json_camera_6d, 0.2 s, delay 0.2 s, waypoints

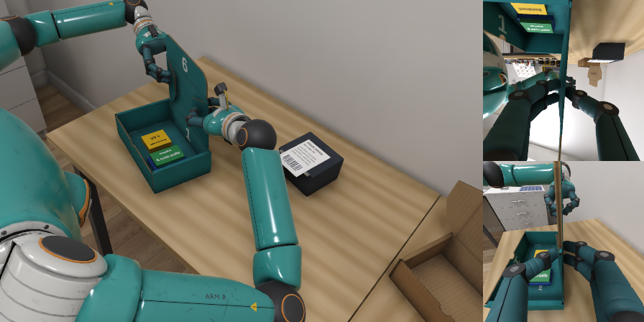R -90 -118 945, -51 -33 80, 84 -38 38, 3, tips 0 -15 143, 12 5 144, -12 4 145. L -172 -214 1029, 48 80 -35, 85 -33 41, 4, tips 0 9 143, 12 -11 146, -12 -13 144. Base. Camera 768, 8 -70 -71
{"right": {"position": [-0.090, -0.118, 0.945], "rotation": [-0.180, -0.862, -0.473, 0.844, -0.383, 0.376], "gripper": 0.003, "thumb": [0.000, -0.015, 0.143], "index": [0.012, 0.005, 0.144], "middle": [-0.012, 0.004, 0.145]}, "left": {"position": [-0.172, -0.214, 1.029], "rotation": [-0.212, 0.493, 0.844, 0.849, -0.334, 0.409], "gripper": 0.004, "thumb": [0.000, 0.009, 0.143], "index": [0.012, -0.011, 0.146], "middle": [-0.012, -0.013, 0.144]}, "base": [0.000, 0.000, 0.000]}

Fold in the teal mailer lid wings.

{"right": {"position": [-0.092, -0.120, 0.945], "rotation": [-0.178, -0.864, -0.472, 0.839, -0.384, 0.386], "gripper": 0.000, "thumb": [0.000, 0.001, 0.137], "index": [0.012, -0.008, 0.138], "middle": [-0.012, -0.007, 0.140]}, "left": {"position": [-0.178, -0.215, 1.029], "rotation": [-0.218, 0.496, 0.840, 0.850, -0.326, 0.413], "gripper": 0.042, "thumb": [0.000, 0.032, 0.144], "index": [0.012, -0.031, 0.146], "middle": [-0.012, -0.034, 0.146]}, "base": [0.000, 0.000, 0.000]}
